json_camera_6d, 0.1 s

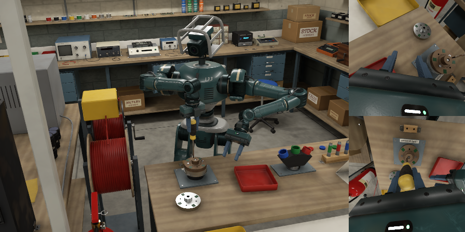R 85 58 1525, 4 91 42, 88 -23 42, 29. L 258 185 1508, -40 89 -21, -79 -23 56, 50. Base. Camera 962, -3 -91 -42
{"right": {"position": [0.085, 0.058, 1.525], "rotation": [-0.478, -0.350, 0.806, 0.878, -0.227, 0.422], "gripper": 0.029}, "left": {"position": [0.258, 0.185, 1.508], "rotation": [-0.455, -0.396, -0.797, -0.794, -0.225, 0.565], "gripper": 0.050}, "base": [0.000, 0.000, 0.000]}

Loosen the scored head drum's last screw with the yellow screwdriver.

{"right": {"position": [0.076, 0.058, 1.523], "rotation": [0.016, -0.415, 0.910, 0.999, -0.026, -0.030], "gripper": 0.000}, "left": {"position": [0.258, 0.185, 1.508], "rotation": [-0.455, -0.397, -0.797, -0.794, -0.225, 0.565], "gripper": 0.050}, "base": [0.000, 0.000, 0.000]}
